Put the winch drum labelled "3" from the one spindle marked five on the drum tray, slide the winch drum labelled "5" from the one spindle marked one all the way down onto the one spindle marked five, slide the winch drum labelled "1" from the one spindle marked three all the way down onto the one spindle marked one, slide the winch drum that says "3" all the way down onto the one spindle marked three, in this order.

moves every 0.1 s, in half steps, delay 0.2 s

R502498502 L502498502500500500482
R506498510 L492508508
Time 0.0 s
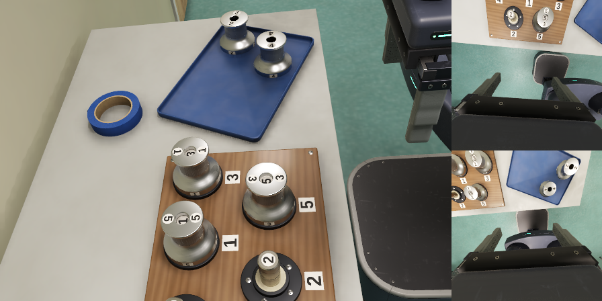C548 R521576419500600500503500600110e579519472 L536585339500600500504500600110e613521354

R509500522 L473524515
R513500535 L451542522
R516498543 L435556529
R518498549 L427564535
R520498553 L425566535
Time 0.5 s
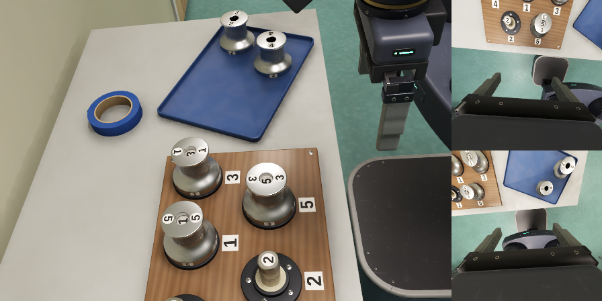C548 R523576424500600500503500600110e580518476 L528592343501600500503500600102e606520353

R522498555 L423568535
R522498557 L423570535
R522500555 L431574531
R522500555 L437580530
R520498551 L449580522
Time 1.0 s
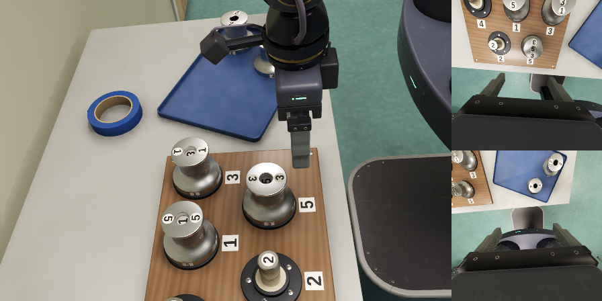C548 R527576438500600500503500600110e587517487 L507611351501600500504500600092e582523349

R518498547 L467576515
R518498543 L484560507
R517498537 L494536504
R511498524 L500514500
hold
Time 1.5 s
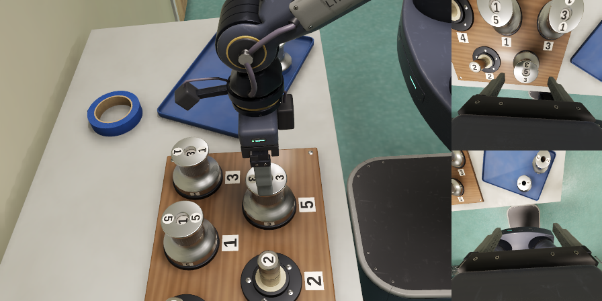C548 R532576451500600500503500600110e594517498 L497630356501600500503500600092e563529349

L502500500
R502500500
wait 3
R504498500 L504498502
hold
R504498502
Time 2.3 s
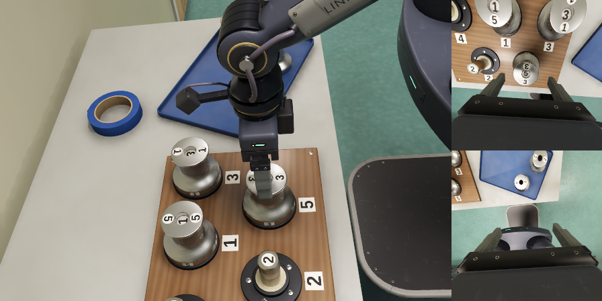C548 R533576453500600500503500600110e595518500 L497632356500600500503500600092e562530349

L502498500
hold
L502502500
L502518500
L502536498
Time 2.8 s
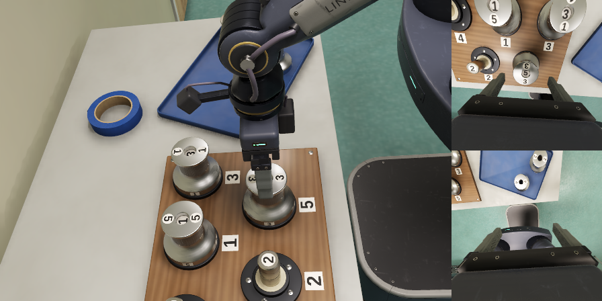C548 R533576453500600500503500600110e595518500 L497632356500600500503500600092e562530349

L500546498
L500548498500500500482
L502540500
L502526500
L502512500
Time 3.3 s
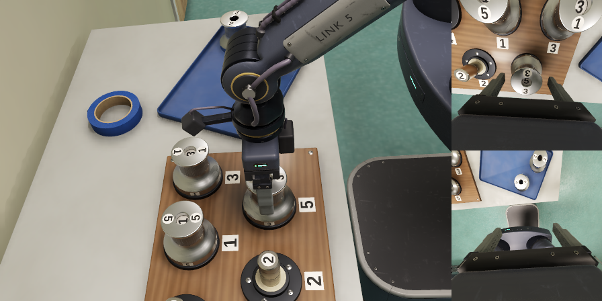C548 R533576453500600500503500600110e595518500 L497642355501600500504500600092e557533348

hold
hold
L502498500500500502460
L502498502500500502460
L502498500500500500460
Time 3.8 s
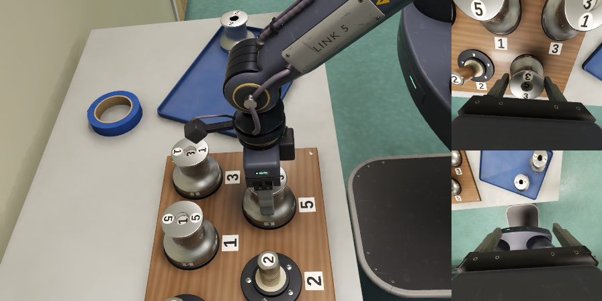C548 R533576453500600500503500600110e595518500 L497645355500600500504500600074e555534348

L502498500500500500490
L502498500500500500490
L502498500500500500490
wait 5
L502474500
L502448500
L502428500
L502424500
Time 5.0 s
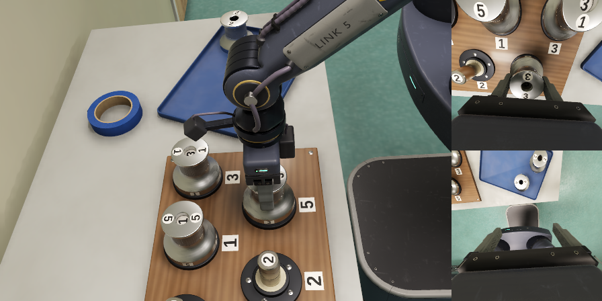C548 R533576453500600500503500600110e595518500 L497642355500600500504500600064e556534348

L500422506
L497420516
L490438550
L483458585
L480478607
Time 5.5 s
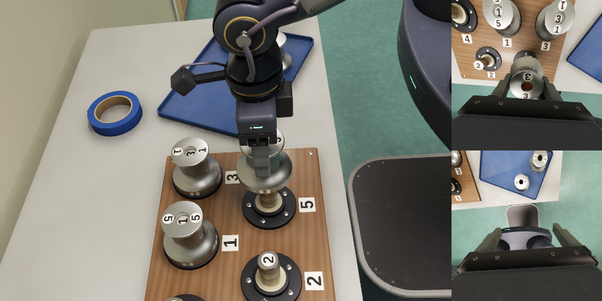C548 R533576453500600500503500600110e595518500 L496623357500600500503500600064e565528350

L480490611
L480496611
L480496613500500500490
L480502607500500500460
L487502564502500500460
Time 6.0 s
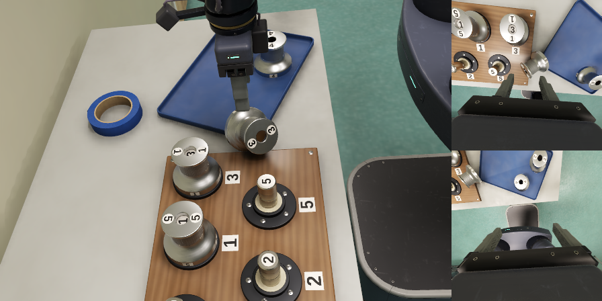C548 R533576453500600500503500600110e595518500 L490619386500600500504500600054e558528358

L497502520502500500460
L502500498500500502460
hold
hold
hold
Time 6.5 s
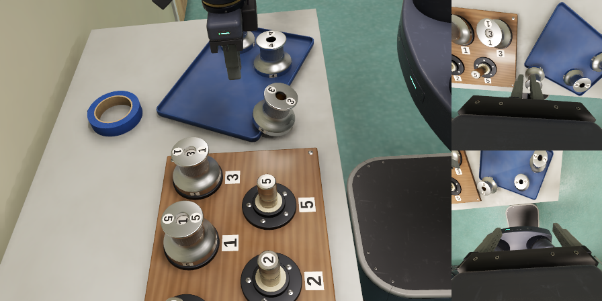C548 R533576453500600500503500600110e595518500 L488619397500600499504501600014e552530365

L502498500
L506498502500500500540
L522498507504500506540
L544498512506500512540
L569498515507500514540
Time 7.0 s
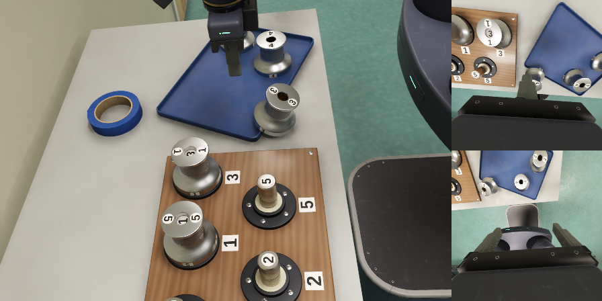C548 R533576453500600500503500600110e595518500 L488619398499600500504500600000e552530365

L585504519507500514540
L577526519508500512540
L559550516508500512540
L532560509507500514534
L512560504507500514500
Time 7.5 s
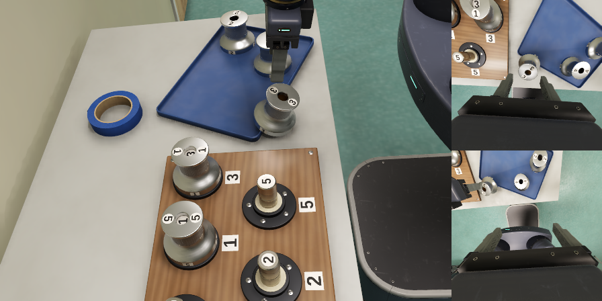C548 R533576453500600500503500600110e595518500 L506623402486599506504494600065e567523360

L500542502508500512500
L498524502508500512500
L500508500506500508500
hold
hold
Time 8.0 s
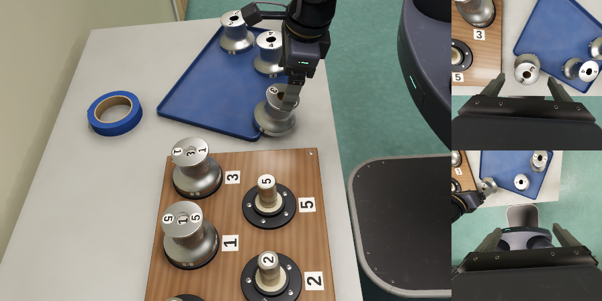C548 R533576453500600500503500600110e595518500 L508635403475596513505488599092e566524361

hold
L498514504
L496530506
L494538506
L494540504
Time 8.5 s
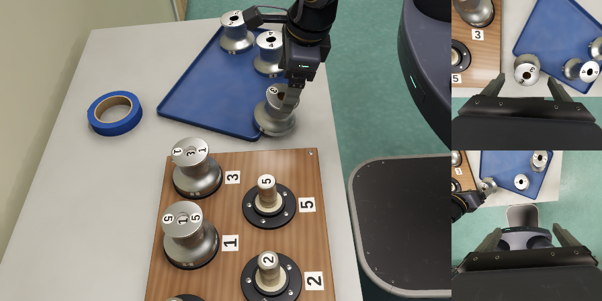C548 R533576453500600500503500600110e595518500 L508637404474596513505487599092e566524362

L494538506500500502500
L494536506
L496526504
L498516502
hold
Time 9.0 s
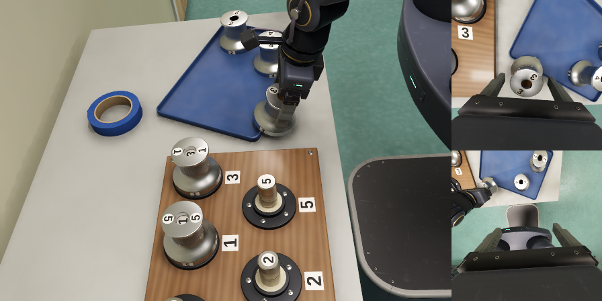C548 R533576453500600500503500600110e595518500 L505648405474596513505488599092e556527368

L502500500
hold
L502498500500500500460
L502498500500500500460
L502498500500500500460
L502500500500500500460
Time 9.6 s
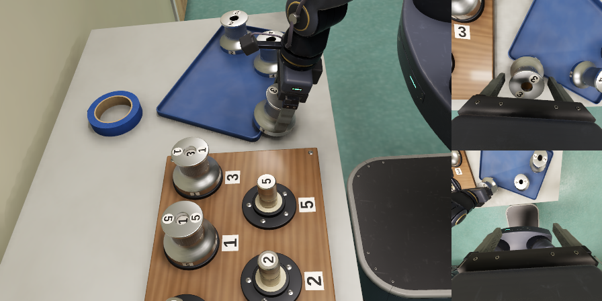C548 R533576453500600500503500600110e595518500 L505649405474596513505488599092e554528370

L502500500500500500460
L500500500500500500490
L500500500500500500490
L500500500500500500490
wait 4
L500476500
L498454502498500498500
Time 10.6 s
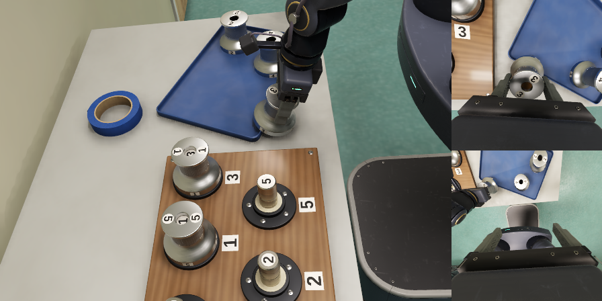C548 R533576453500600500503500600110e595518500 L505649405474596513505488599064e554528369

L484442511494500492500
L469444521491500484500
L451458534489500478500
L442480540489500476500
L438496544489500478500
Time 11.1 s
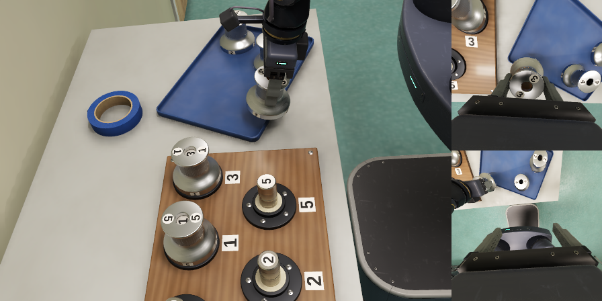C548 R533576453500600500503500600110e595518500 L500638408483598508504493600064e557527366

L438502542489500480500
L449514536
L459526528498500498500
L475524517
L492516506
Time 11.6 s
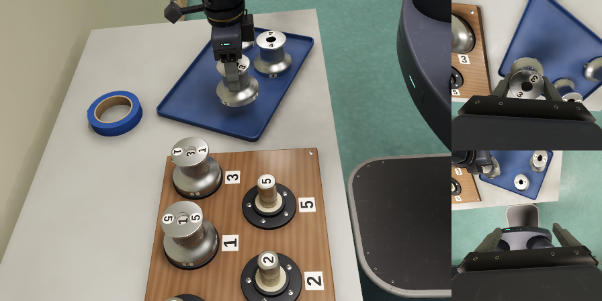C548 R533576453500600500503500600110e595518500 L485640418500600500503500600064e539539377

L500506500
hold
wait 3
L502506500
L502518500
L502526500
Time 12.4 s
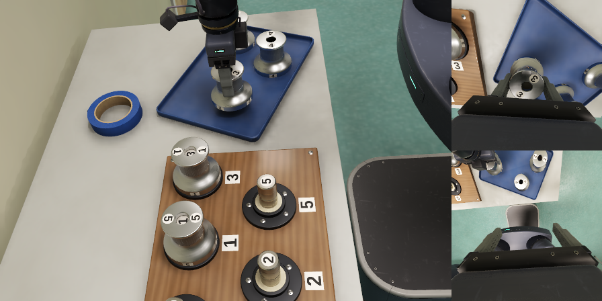C548 R533576453500600500503500600110e596518500 L482643420500600500503500600064e535543380

L500522500
L502516498
L502510498
L502504500
hold
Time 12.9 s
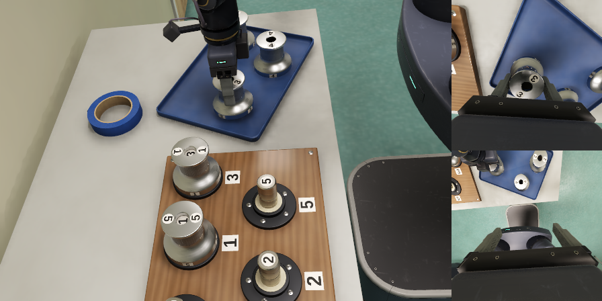C548 R533576453500600500503500600110e595518500 L482650420500600500503500600064e533545381

hold
L502500498500500500512
hold
hold
hold
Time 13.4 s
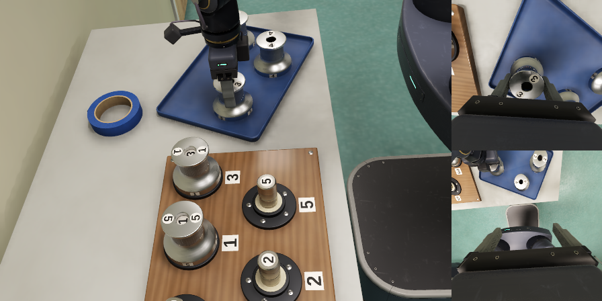C548 R533576453500600500503500600110e595518500 L482651420499600500503500600064e533546381

hold
L502498500
L502484500500500500516e500500490
L502460500e509488486
L500430498
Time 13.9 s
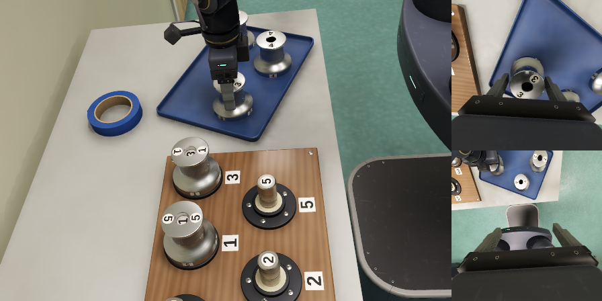C548 R533576453500600500503500600110e595518500 L482651420500600500503500600076e533546381

L500404496
L497406474
L488432437
L482462407
L478486393
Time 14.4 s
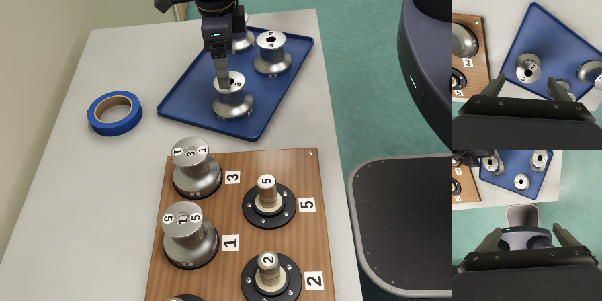C548 R533576453500600500503500600110e595518500 L482632418499600500503500600092e539539377

L476496389
L478500389
L478500391
L476498389500500500500
L476498387
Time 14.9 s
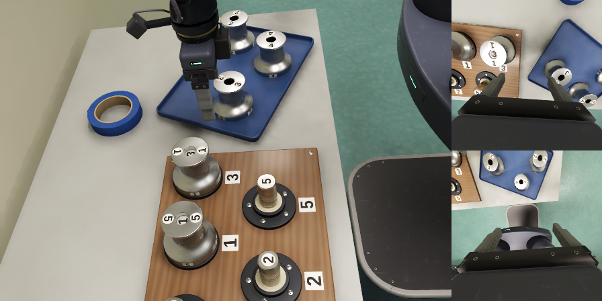C548 R533576453500600500503500600110e595518500 L476628390500600500503500600092e543537363

L478498391
L478498393
L476498391
L478504397
L482514409
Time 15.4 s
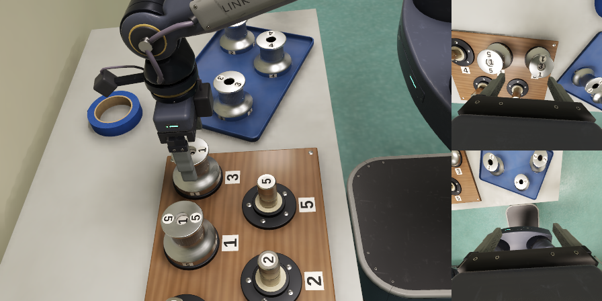C548 R533576453500600500503500600110e595518500 L469628360500600500503500600092e543541353

L488518439
L495518470
L498512488
L502506498
hold
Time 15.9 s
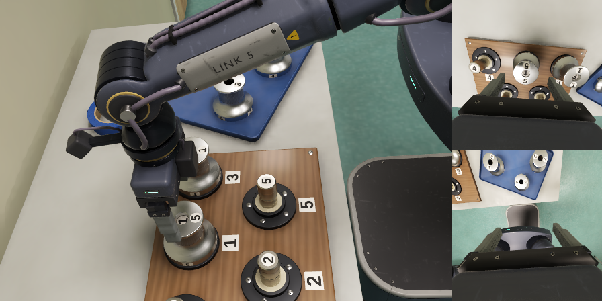C548 R533576453500600500503500600110e595518500 L465631340500600500503500600092e540548346

L502498502
hold
L502508502
L502526502
L502542500
L502548500e488524490
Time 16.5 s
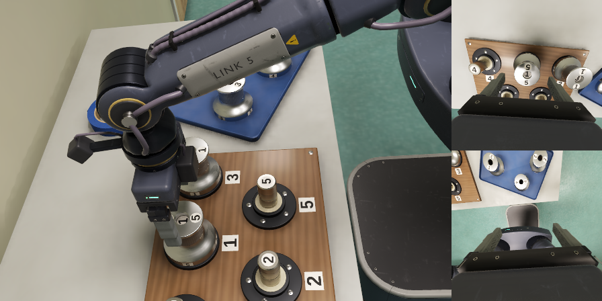C548 R533576453500600500503500600110e595518500 L465633340500600500503500600092e539549346

L502544502500500500482
L502532502
L502518502
L504508502
hold
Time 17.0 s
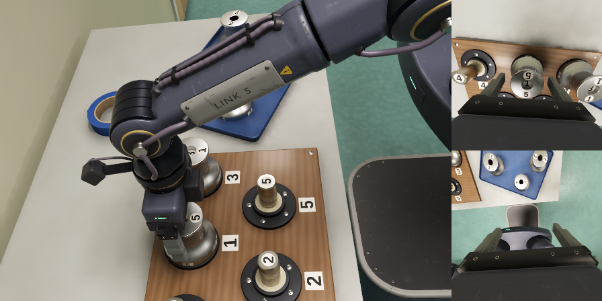C548 R533576453500600500503500600110e595518500 L465644340500600500503500600092e537554344

hold
L500496502500500500460
L500496502500500500460
L502498500500500500460
L502498500500500500490
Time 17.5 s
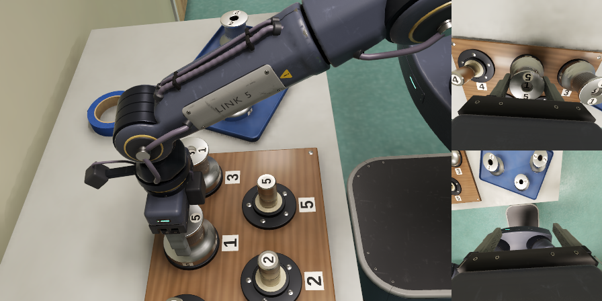C548 R533576453500600500503500600110e595518500 L465646340500600500503500600064e536554344

L502498500500500500490
L502498500500500500490
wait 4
L502476502
L502454502
L500436502
L502428502
L502426502
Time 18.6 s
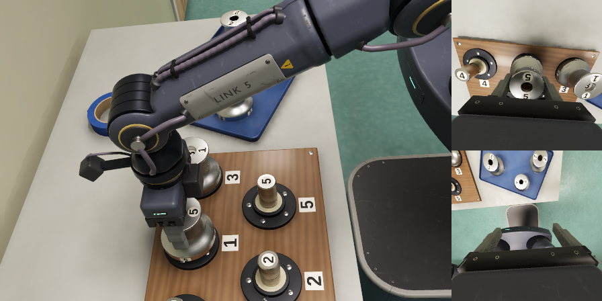C548 R533576453500600500503500600110e595518500 L465640340500600500503500600064e538552345

L506430504
L528438513
L553446524
L577462535
L588482542
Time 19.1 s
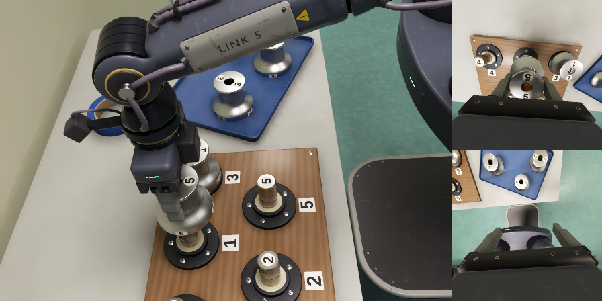C548 R533576453500600500503500600110e596518500 L469623342500600500503500600064e543545346

L592496544500500500500
L590502544
L575514537
L557524526
L532524513
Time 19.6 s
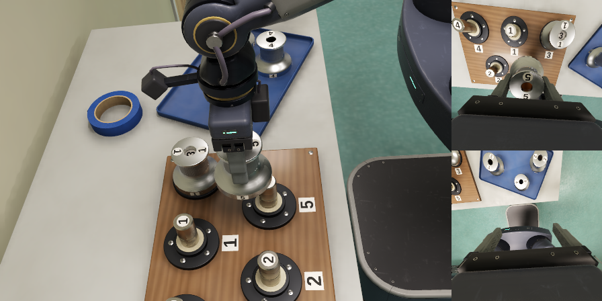C548 R533576453500600500503500600110e595518500 L491621352499600500503500600064e562531348

L514516507
L504508502
hold
hold
hold
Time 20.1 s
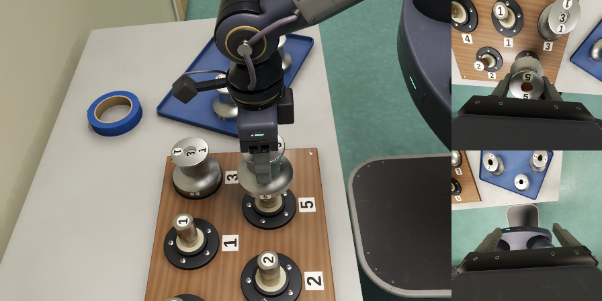C548 R533576453500600500503500600110e595518500 L497627355500600500503500600064e565529348

L504508502
L506520504
L504526502
L502526500
L502530500
L502536502
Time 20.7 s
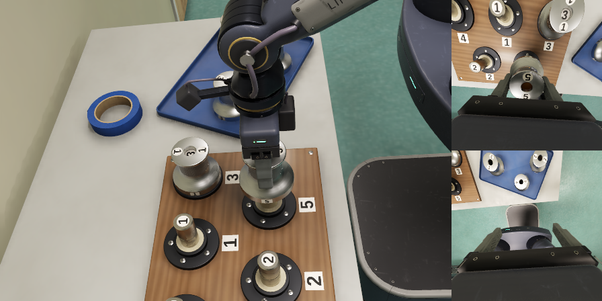C548 R533576453500600500503500600110e595518500 L497631355500600500504500600064e563530348

L502542502
L502544502
L502536502
L502524502
hold
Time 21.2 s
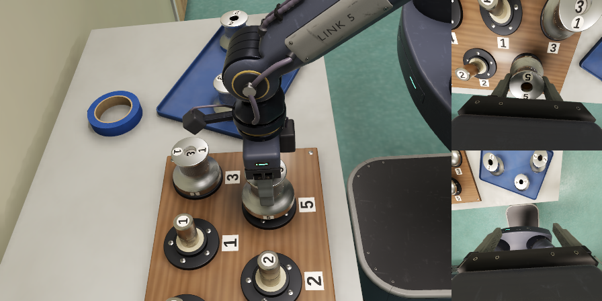C548 R533576453500600500503500600110e595518500 L497642355500600499503501600064e557533347

L504498502
hold
hold
L504500502500500500512
hold
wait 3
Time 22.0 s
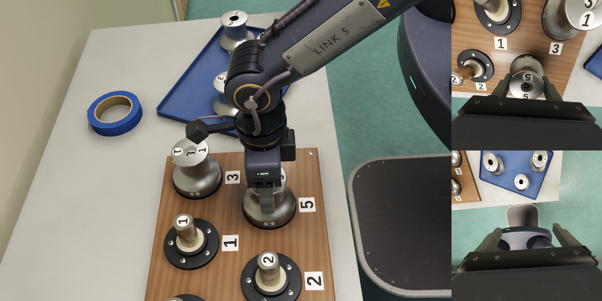C548 R533576453500600500503500600110e595518500 L497646355500600500503500600069e555535347

hold
L500486500500500500516
L500462500
L496436504
L484418511
L461426524
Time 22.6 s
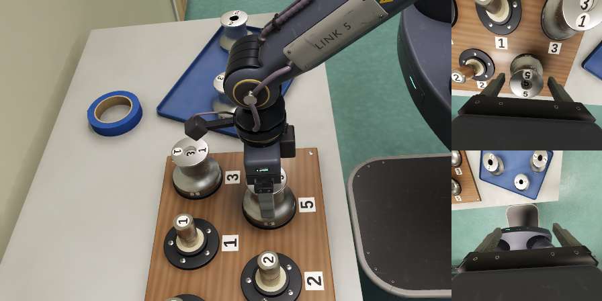C548 R533576453500600500503500600110e595518500 L497642355500600500503500600092e557533347

L432454539
L412482551e433534519
L408496552e423544523
L416504547
L426512543
